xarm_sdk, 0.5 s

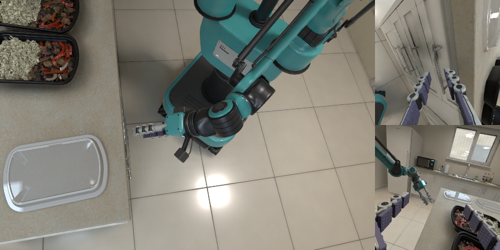R 474 -335 300, 58 81 -7, 81 -58 -1, 116. L 643 -43 95, 37 -62 -70, 50 -50 71, 33. Camera 832 99 800, -38 -8 -92, -57 80 17
right.set_servo_cartesian([473.6, -335.2, 300.3, -173.5, -86.0, 47.9])
right.set_gripper_position(850)
left.set_servo_cartesian([642.8, -43.4, 95.1, 134.5, 7.1, 37.6])
left.set_gripper_position(242)

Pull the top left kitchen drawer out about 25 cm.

right.set_servo_cartesian([473.7, -335.4, 300.2, -174.7, -86.0, 49.1])
left.set_servo_cartesian([660.0, -71.0, 61.9, 134.6, 7.1, 37.7])
